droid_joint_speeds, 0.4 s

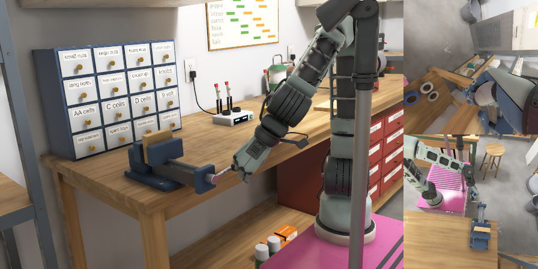R joints -113 -8 -19 127 -44 49 13, 343 335 935, 58 -27 -77, 0 94 -34, 0, tips 13 43 101, 20 41 105, 4 32 100, -8 36 46, -18 35 43. Camera -209 1008 1297, 70 -67 -27, -70 -71 -7

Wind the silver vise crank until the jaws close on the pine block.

[0.11, 0.38, 0.01, 0.03, -0.14, -0.39, 0.25, 1.00, 0.000, 0.000, 0.000, 0.000, 0.000, 0.000, 0.001, 0.001, 0.003, 0.000, 0.000, 0.000, 0.000, 0.000, 0.000]
